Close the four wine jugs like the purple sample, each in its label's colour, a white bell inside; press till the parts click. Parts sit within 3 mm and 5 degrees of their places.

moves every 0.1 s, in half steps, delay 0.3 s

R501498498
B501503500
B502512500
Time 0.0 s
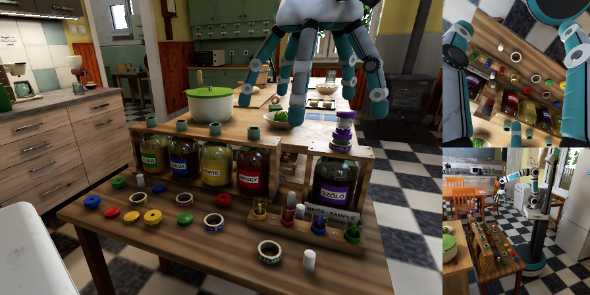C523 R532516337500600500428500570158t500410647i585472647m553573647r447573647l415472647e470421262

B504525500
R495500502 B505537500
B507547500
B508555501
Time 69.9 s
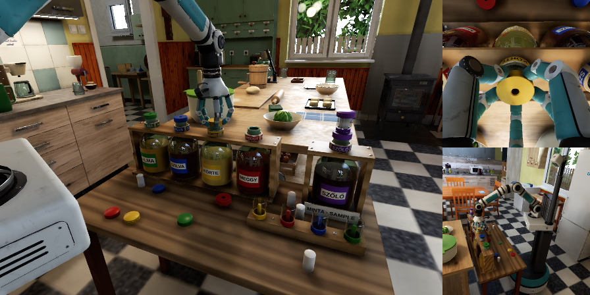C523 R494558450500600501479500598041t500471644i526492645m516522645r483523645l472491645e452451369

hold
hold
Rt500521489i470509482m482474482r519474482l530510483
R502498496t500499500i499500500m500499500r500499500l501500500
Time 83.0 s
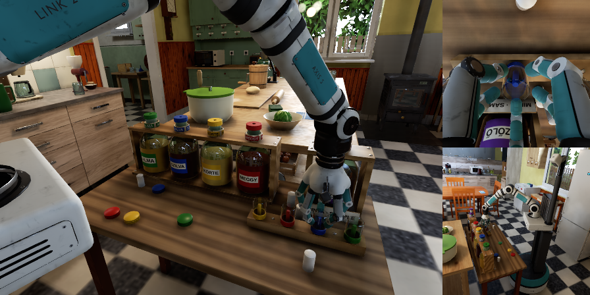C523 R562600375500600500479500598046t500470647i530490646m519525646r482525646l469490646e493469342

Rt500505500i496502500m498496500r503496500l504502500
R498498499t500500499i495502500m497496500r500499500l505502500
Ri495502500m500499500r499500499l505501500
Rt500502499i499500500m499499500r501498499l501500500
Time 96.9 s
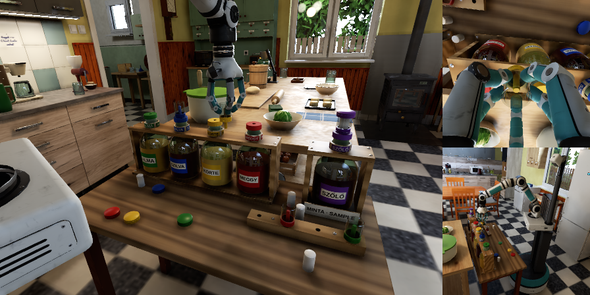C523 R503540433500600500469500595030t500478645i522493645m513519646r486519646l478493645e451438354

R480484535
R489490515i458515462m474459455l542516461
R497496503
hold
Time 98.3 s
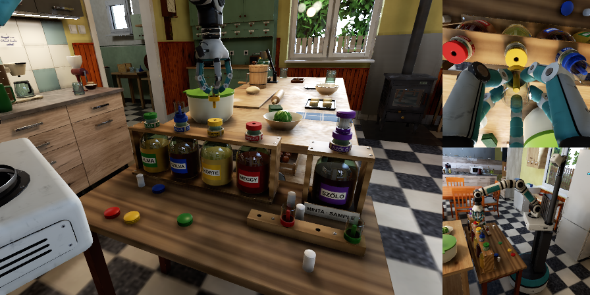C523 R495530450500600500469500595030t500478645i522493645m513519646r487519646l478493645e449443362

R500542496
R500540496
R500532496
R500524496
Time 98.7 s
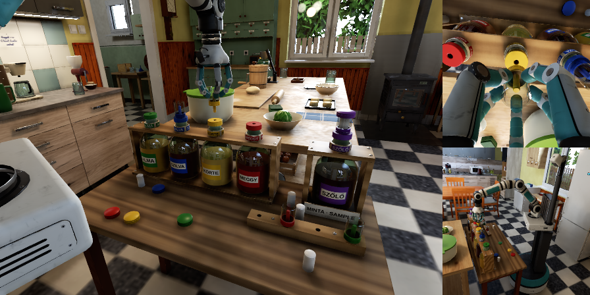C523 R495535450500600500469500595030t500478645i522494645m513519646r486519646l478493645e450444362

R500520496
R501520498i458513463
R501522498
R500522496
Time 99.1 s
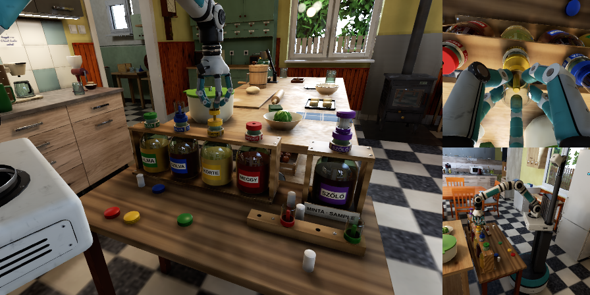C523 R495542450500600500469500595030t500478645i522495645m513519646r486519646l478493645e450446364

R500524496
R501526498
R499536497
R499544497i457512461m472461457r527462459l543514460
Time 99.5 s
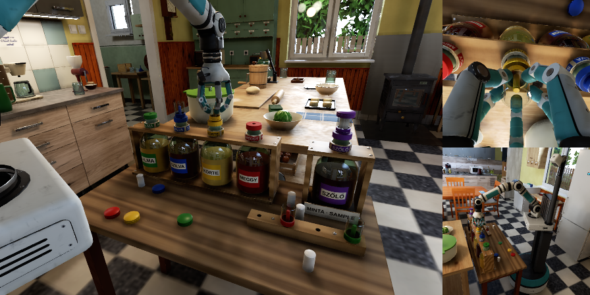C523 R495547450500600500469500595030t500478645i522494645m513519646r487519646l478493645e451447365

R502544496
R502542496
R502528496
R502514496
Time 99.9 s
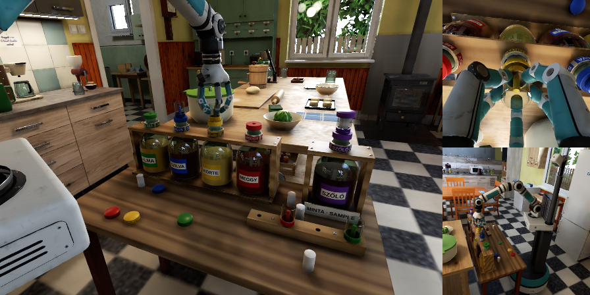C523 R494547450501600502469499595030t500478645i522495644m513519646r487519645l479493645e451447366

R502502496
R502494496
R502492496
hold
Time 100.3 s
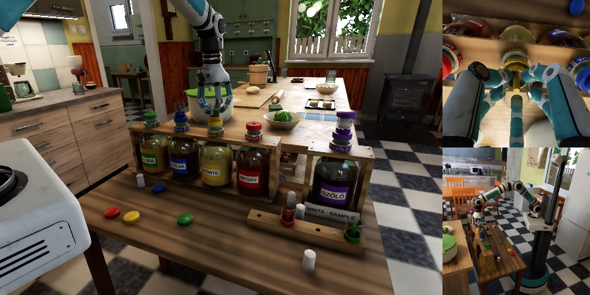C523 R494547450500600501468499595030t500478645i522494645m513519646r487519645l479493645e451448365

hold
R502494496t500519489i475509484m483476483r516477484l525509484
R502496496t500499500i500501500m500499500r500499500l501500500
Rm499500500r500499500l500499500
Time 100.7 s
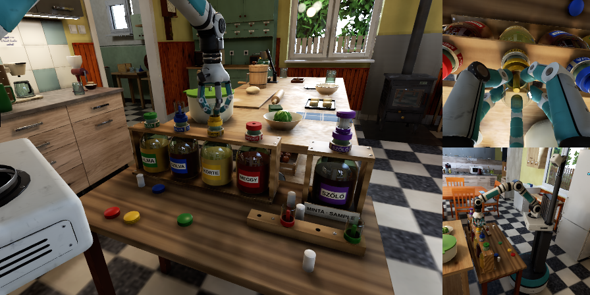C523 R495547450500600500468500595030t500478645i522492645m513519646r487519645l479493645e451447365

R500496496i500500499m500500499r500500499
R500482496t500500499i499500499m499500499r500500499l500500499
R500462496i499500499m500500499r500500499l500500499
R506440487t500495500i503499500m502502499r498502499l496499499
R513432475t500490501i509497500m506507499r495506500l490498500
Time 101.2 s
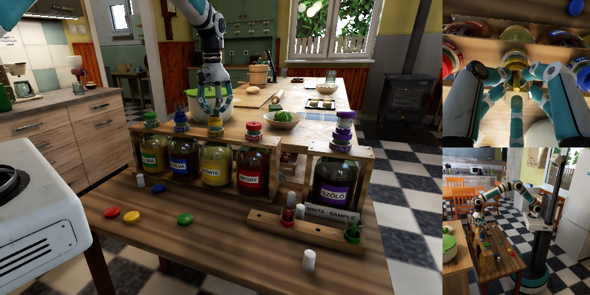C523 R495547450500600500469500595035t500476646i525493646m515521647r486521646l477492646e451447365

R529448447500502500500t500489501i511496501m507508499r493508500l489497501
R542476424500504500500i508497501m505506501r495506501
R548504414500506500500l496499501
R548524414500508500500
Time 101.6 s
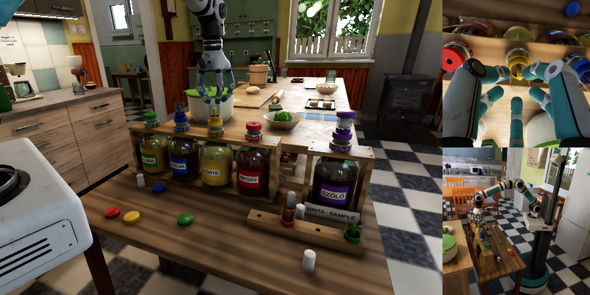C523 R496536448500600500469500595042t500471646i527491645m517524646r483524646l473491645e450443361

R548540419t500499500
R548550425498506499500
R546556429
R547560431500504500500
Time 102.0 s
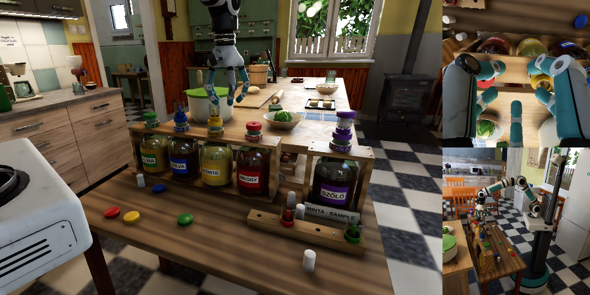C523 R506535431500600501473499596057t500464646i535489646m522530647r479530646l465489646e451437351

R547562433500504500500
R546564435
R547566437
R548568440500502500500
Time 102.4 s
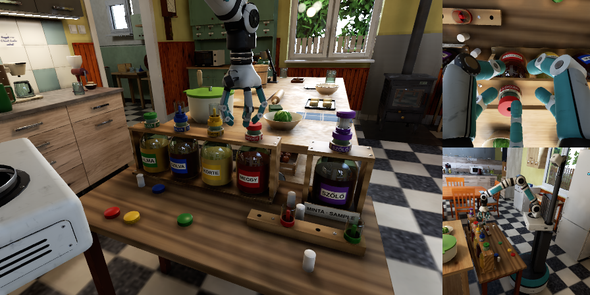C523 R516548415500600500476500597058t500463646i535489646m522530647r479530646l465489646e456437348

R547568442
R547568442501502498500
R546568444
R545568446
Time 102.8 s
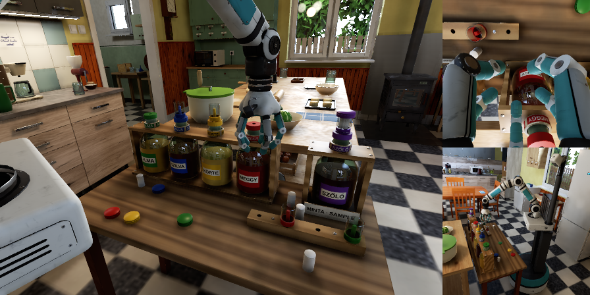C523 R527563402499600500478500597058t500463646i535489646m522530647r479530646l465489646e465441346

R543564451
R539554456
R530540467
R519528478
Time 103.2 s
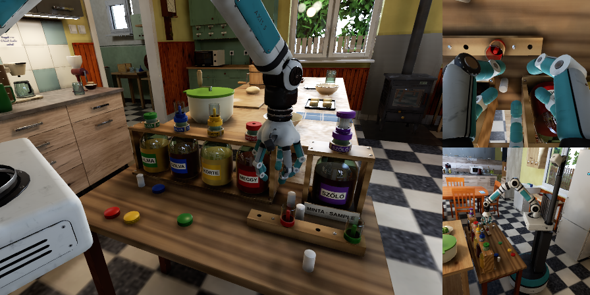C523 R537578390500600501478499598058t500463646i535489646m522530647r479530646l465489646e475448346

R507514488
hold
hold
hold
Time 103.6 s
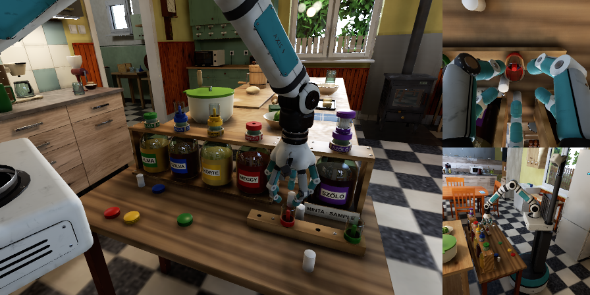C523 R544588383500600501478499598058t500463646i535489646m522530647r479530646l465489646e481454345

hold
R501498498
R501510498t500503500i497501500m497496499r502497500l503501500
R498532499t500504500i496501500m497495499r503496500l504501500
R498548499t500504500m497495500l504501500
